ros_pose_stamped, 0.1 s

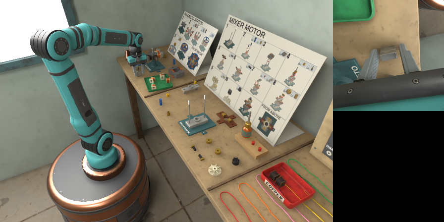R 272 408 23, 0 0 -100, -90 -44 0, 40. Camera 545 -952 802, -7 78 -63, 100 3 -7
pose: {position: {x: 0.2724, y: 0.4080, z: 0.0227}, orientation: {x: 0.849, y: -0.528, z: -0.001, w: 0.002}}
gripper: {position: 0.0396}

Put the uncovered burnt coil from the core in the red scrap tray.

pose: {position: {x: 0.2733, y: 0.4090, z: 0.0444}, orientation: {x: 0.849, y: -0.528, z: -0.001, w: 0.001}}
